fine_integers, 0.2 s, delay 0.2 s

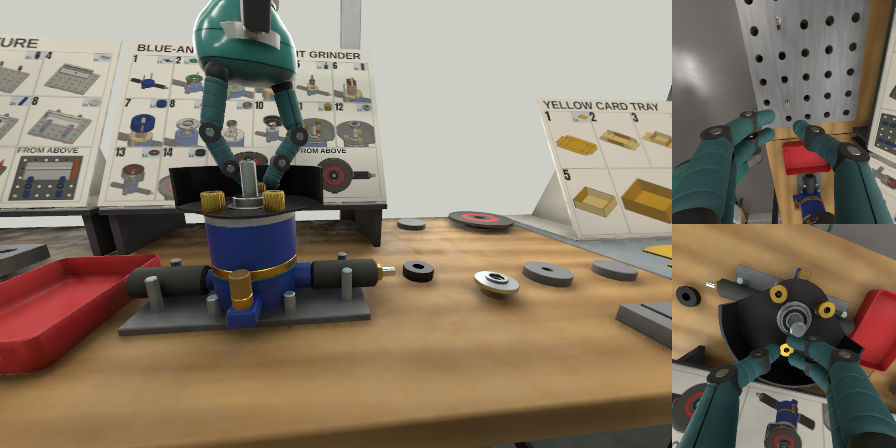R 457 43 130, -1 0 -100, -34 94 0, 7, tips 0 -13 146, 12 11 146, -12 12 146. L 372 452 195, 0 0 -100, 98 -17 0, 19, tips 0 19 145, 12 -18 146, -12 -18 147. Base. Head -6 16. Camera 190 -10 149, 96 -10 -27, -11 -99 0
45720,4318,13011,5345,-30896,-47,682,0,-1251,14572,1152,1095,14607,-1152,1187,14624,37218,45230,19501,24042,20191,54,1916,0,1856,14509,1151,-1771,14650,-1151,-1770,14673,0,0,0,-1072,2760

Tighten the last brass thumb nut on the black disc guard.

45545,4272,13353,-3519,-31169,14,558,0,-1184,14559,1152,1156,14656,-1152,1053,14672,37248,45236,19481,24043,20193,50,1934,0,1951,14508,1152,-1852,14649,-1152,-1760,14677,-2,-12,0,-1078,2763
